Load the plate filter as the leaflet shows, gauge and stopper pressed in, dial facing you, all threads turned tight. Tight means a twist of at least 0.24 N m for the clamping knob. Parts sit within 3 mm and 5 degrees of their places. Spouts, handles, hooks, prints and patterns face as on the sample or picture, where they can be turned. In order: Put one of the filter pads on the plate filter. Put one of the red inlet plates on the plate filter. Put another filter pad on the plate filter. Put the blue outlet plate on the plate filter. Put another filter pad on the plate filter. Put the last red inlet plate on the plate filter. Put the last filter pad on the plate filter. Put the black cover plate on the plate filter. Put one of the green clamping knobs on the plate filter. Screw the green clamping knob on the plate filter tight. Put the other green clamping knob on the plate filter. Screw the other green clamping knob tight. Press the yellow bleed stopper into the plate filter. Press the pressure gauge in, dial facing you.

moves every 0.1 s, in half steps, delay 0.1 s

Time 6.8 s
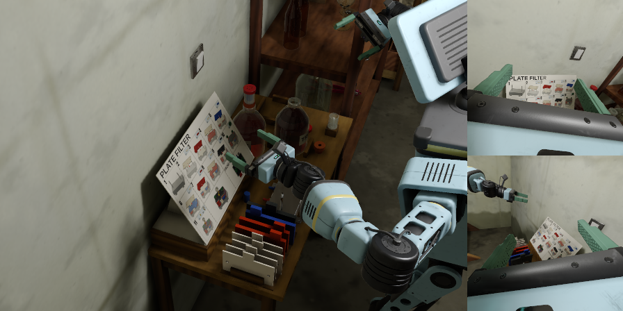C545 R583740610419507441445456571110e676791668 L502758518427506569569498573110e575740413

L446528413522466475500
L443540398527462469500e515546476
L444556387532458465500
L450576384535454460500
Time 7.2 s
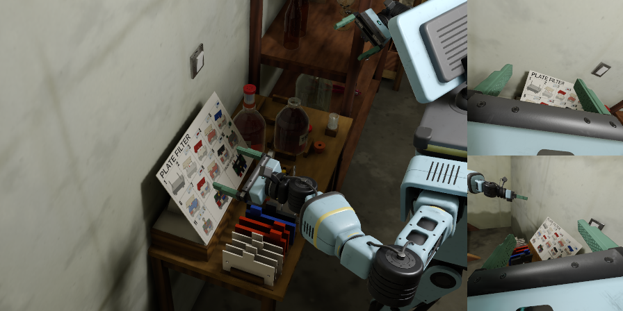C545 R583740610419507441445456571110e676791668 L490764500414511550546474585110e578747408

L462600387536452453500e510556485
L476620399539452448500e505566487
L491638418540454444500e499570493
L508656441540456437500e496574503
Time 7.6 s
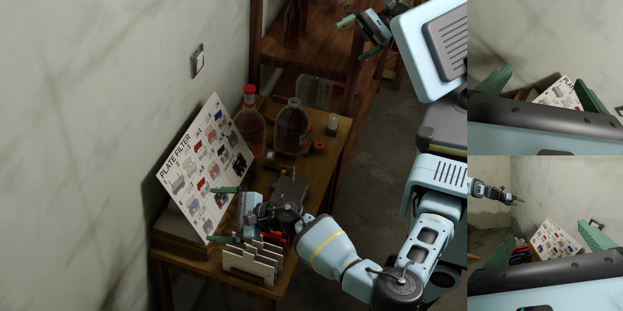C545 R583739610419507441445456571110e676790668 L481784476409532525502442581110e581760404

L523658469539462435500e490582511
L537650499535468433500e482570518
L549642523532472431500e473566526
L556636540527478431500e467564532
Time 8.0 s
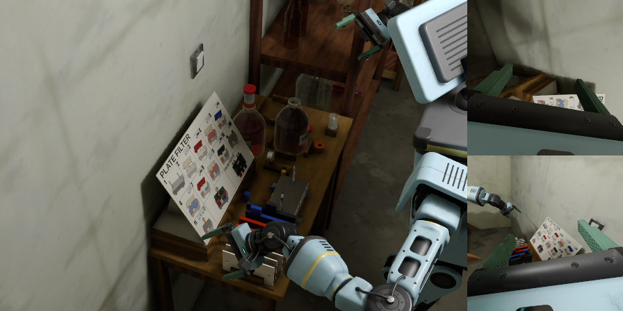C545 R583739610419506441445456571110e676790668 L484817468427567515450434556110e579776405

L550602547524486438500e469548533
L545570548520490445500e467536537
L540556548516494448500e463528540
L537540546513498453500e463522540
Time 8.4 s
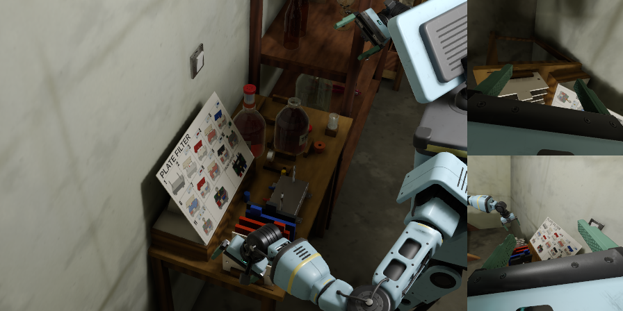C545 R583740610419507441445456571110e676790668 L496841477464591522417458538110e572787413

L529520544512500459500e467514537
L523508542510502464500e469508533
L521500538510502469500e470504532
L519496533509502473500e474500527
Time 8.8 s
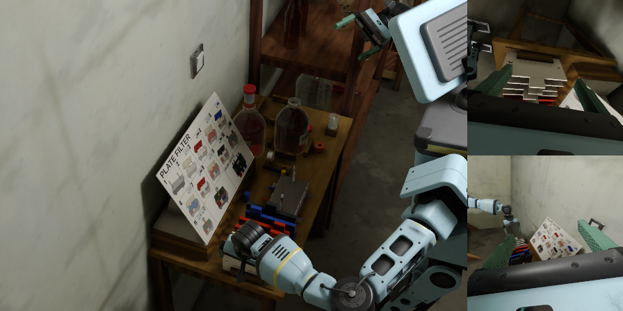C545 R583740610419507441445456571110e676790668 L502847487495595530408484535110e565790421

L513490527508504480500e481496524
L511492522506504485500e484498518
L507494517504502488500e488500514
L504498509
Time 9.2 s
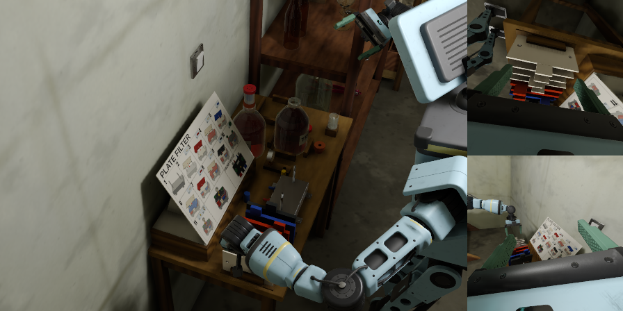C545 R583740610419507441445456571110e676790668 L506845493511593536407497537110e560790426

L500494504501500498500
hold
hold
hold
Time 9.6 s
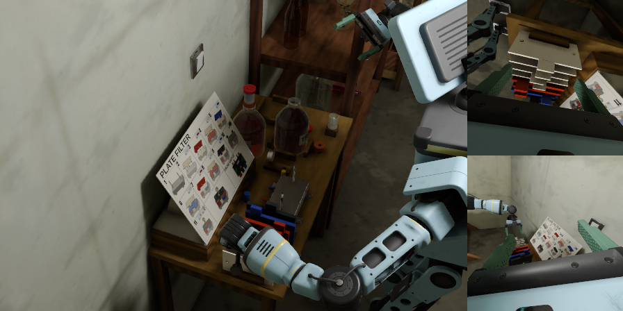C545 R583740610419507441445456571110e676791668 L506845495514592536407500537110e559790428

L501514503500500500460
L503528508500500500460
L504542513499502502460
L503546515501502503460
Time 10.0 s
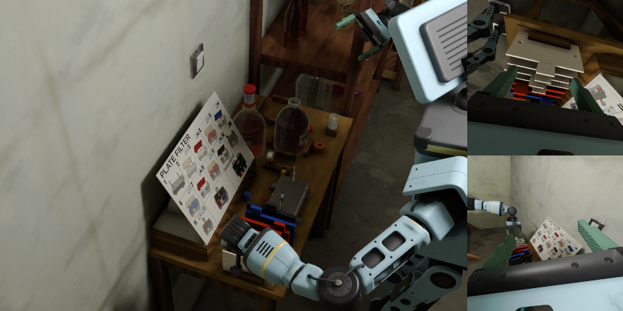C545 R583740610419507441445456571110e676791668 L507849496515592536407500537087e559792428

L503538511502500501470
L503522504
L502510501
hold
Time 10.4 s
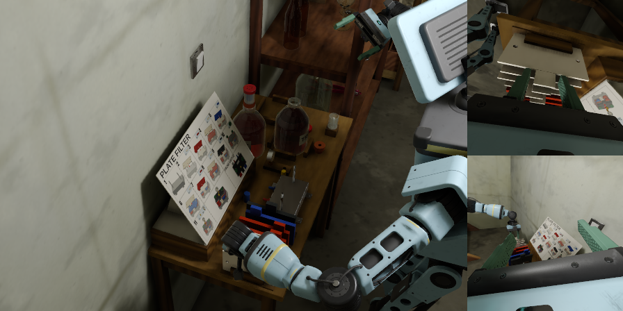C545 R583740610419507441445456571110e676791668 L508856498514592537407499538050e559795430

hold
L500500500500500500482
hold
hold
